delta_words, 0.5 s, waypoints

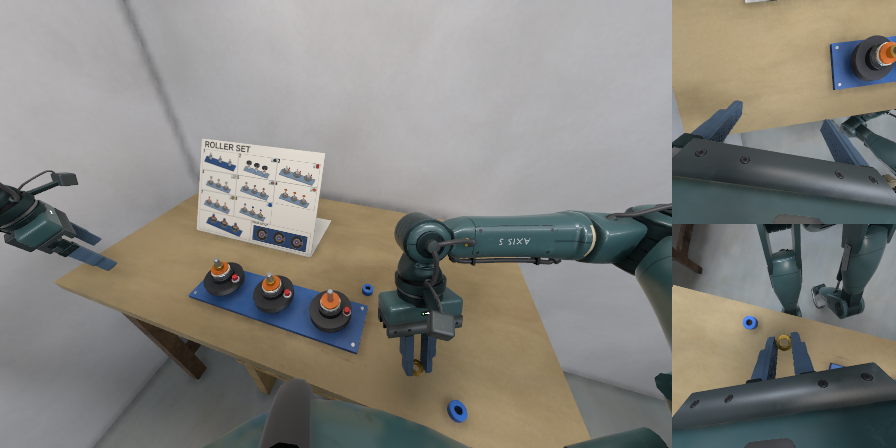R 128 393 145, 5 91 -42, -99 -1 -15, 20. L -512 343 346, 21 94 27, 78 0 -62, 110. Base. Camera 490, 0 61 79, 100 0 0

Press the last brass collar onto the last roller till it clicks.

R left 83 up 50 away 77 cw 16 close 20 L right 0 B500500500
